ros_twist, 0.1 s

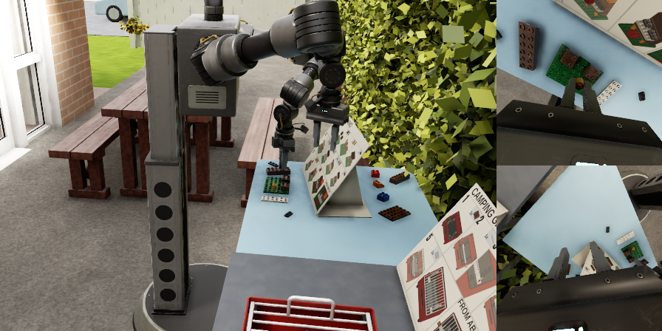R 396 -297 317, 0 0 -100, -86 50 0, 41. L 308 61 93, 0 0 -100, 25 -97 0, 15. Base. Camera 177 -1583 804, 0 92 -40, 100 1 3

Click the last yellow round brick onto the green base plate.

right_twist: {linear: {x: 0.000, y: 0.000, z: 0.000}, angular: {x: 0.00, y: 0.00, z: 0.00}}
right_gripper: {position: 0.041}
left_twist: {linear: {x: 0.000, y: 0.000, z: 0.000}, angular: {x: 0.00, y: 0.00, z: 0.00}}
left_gripper: {position: 0.000}
cmd_vel: {linear: {x: -0.016, y: 0.000}, angular: {z: 0.42}}
